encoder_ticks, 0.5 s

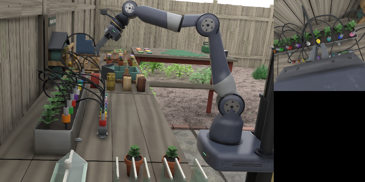R joints 14 28 50 10 64 -19, 665 -115 292, 62 1 -78, 5 -100 3, 15. Torso joints 388. Base. Camera 626 1259 472, -11 -96 -26, -99 9 7
2209,2366,2621,2167,2782,1831,15,388,0,0,2048

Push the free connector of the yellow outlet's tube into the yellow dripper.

2171,2435,2687,2180,2572,1880,0,388,0,0,2048
